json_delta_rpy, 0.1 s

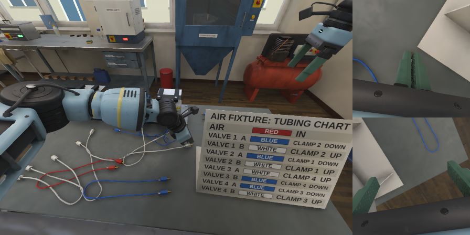R 622 -363 1189, 6 17 -98, 95 -31 0, 110. L 508 -28 909, 15 -45 -88, -94 -33 0, 3. Base. Head 5 44. Camera 170 7 1369, 72 6 -69, 9 -100 0

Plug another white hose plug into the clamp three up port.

{"left": {"position": {"x": -0.2, "y": -0.3, "z": -0.6}, "grip": 0.06}}
